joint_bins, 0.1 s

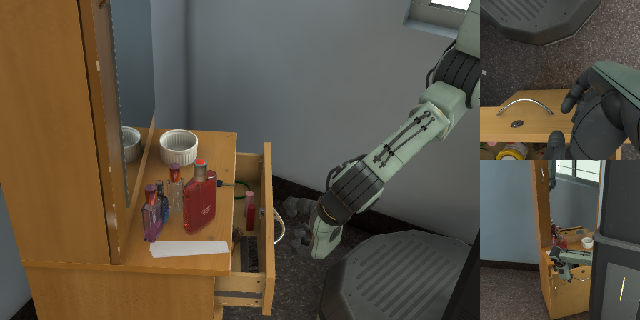R joints -92 6 75 -26 -87 -90, 216 380 135, 89 1 -46, -46 -12 -88, 18, tips 22 30 129, 23 82 130, 8 52 90, -13 49 80. Torso joints 594. Camera -312 1089 967, 55 -57 -61, -69 -72 5

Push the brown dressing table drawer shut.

128 129 125 128 130 129 40 128 128 128 128 128 128 128 128 128 128 128 128 121
